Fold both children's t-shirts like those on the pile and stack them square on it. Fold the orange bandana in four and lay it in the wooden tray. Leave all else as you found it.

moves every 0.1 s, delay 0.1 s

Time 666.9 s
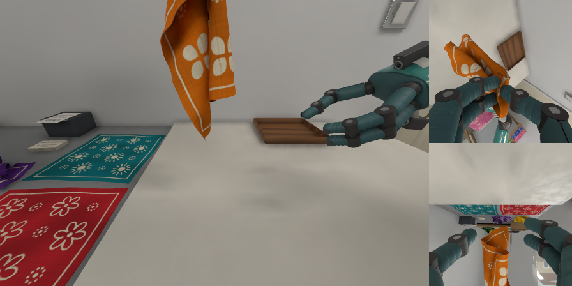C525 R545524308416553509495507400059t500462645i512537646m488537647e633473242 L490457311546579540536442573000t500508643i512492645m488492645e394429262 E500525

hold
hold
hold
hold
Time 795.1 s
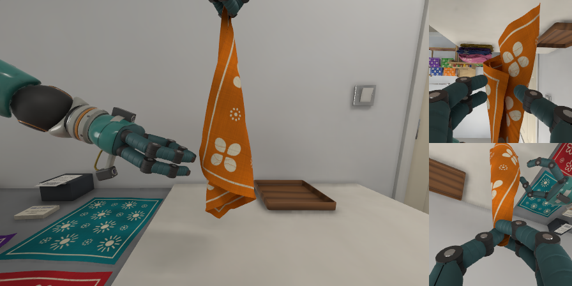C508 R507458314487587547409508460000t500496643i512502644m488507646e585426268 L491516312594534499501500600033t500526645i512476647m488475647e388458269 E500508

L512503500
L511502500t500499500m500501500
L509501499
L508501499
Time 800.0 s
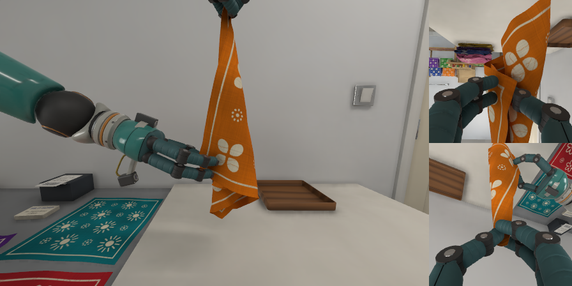C508 R507458314487587547409508460000t500496643i512502644m488507646e585426268 L499518311594534499501500600006t500512646i512490647m488489646e393460273 E500508

hold
hold
hold
Li500501500
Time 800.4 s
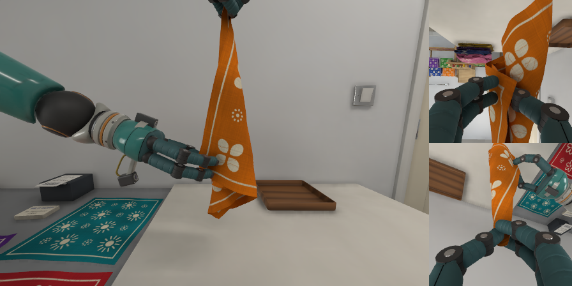C508 R507458314487587547409508460000t500496643i512502644m488507646e585426268 L499518311594534499501500600004t500511646i512490647m488490646e393460273 E500508

hold
hold
hold
Lt500499500m500501500
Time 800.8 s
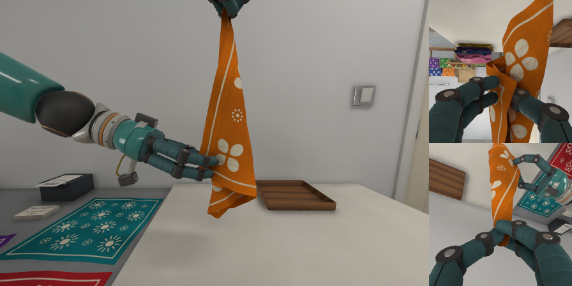C508 R507458314487587547409508460000t500496643i512502644m488507646e585426268 L499518311594534499501500600004t500511646i512491647m488490646e393460273 E500508

hold
hold
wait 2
Lt500501500
L499500500t500502500i500498500m500498500
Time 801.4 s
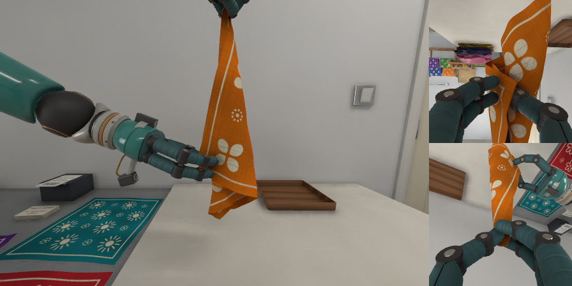C508 R507458314487587547409508460000t500496643i512502644m488507646e585426268 L499518311594534499501500600003t500510646i512491647m488491646e393460273 E500508

Lt500504500i500496500m500496500
hold
hold
Lt500499500i500501500m500499500
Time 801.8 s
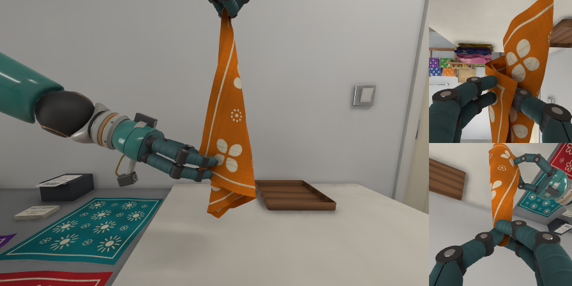C508 R507458314487587547409508460000t500496643i512502644m488507646e585426268 L499518311594534499501500600009t500514646i512488647m488487646e393459273 E500508

Lt500495498i500503499m500503499
Lt500491497i500506498m500506498
Lt500489495i500508497m500509497
Lt500491496i500507497
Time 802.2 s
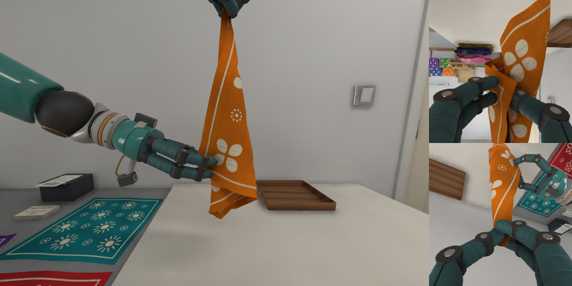C508 R507458314487587547409508460000t500496643i512502644m488507646e585426268 L499518311594534499501500600000t500508644i512491645m488490645e393459273 E500508

L499500500t500492496i500507497m500507497
Lt500492497i500507498m500506498
L499500500t500492496i500508497m500507497
L499500500t500492496
